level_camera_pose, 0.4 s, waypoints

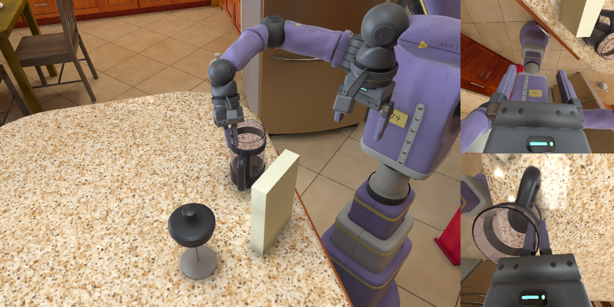R -14 592 677, 11 93 -35, -95 1 -30, 6. L 217 399 499, 0 100 0, -69 0 73, 68. Camera 736, -2 68 73, 100 3 0
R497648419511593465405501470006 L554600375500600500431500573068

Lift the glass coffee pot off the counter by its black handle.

R498648417522593470418501443000
